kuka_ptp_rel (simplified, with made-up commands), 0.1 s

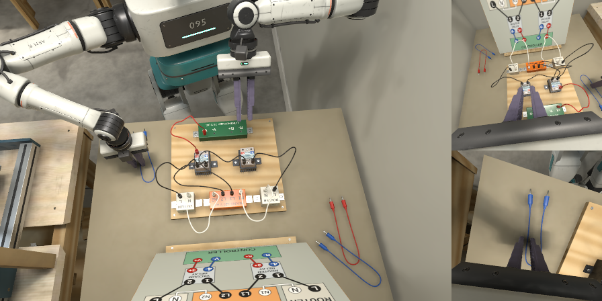R joints -50 111 32 130 -92 66 -116, 329 -315 15, 0 0 -100, 15 99 0, 17. L joints 111 29 -82 126 -96 89 -98, 410 36 240, 50 -16 -85, -29 -96 0, 19. Torso joints 307. Base. Camera 780 -145 930, -38 13 -91, 36 93 -2

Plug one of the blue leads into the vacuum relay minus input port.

R: PTP_REL {A1 0.18, A2 0.35, A3 -0.50, A4 -0.07, A5 0.03, A6 -0.48, A7 0.06}
L: PTP_REL {A1 0.03, A2 -0.05, A3 0.02, A4 -0.09, A5 0.05, A6 0.02, A7 -0.04}
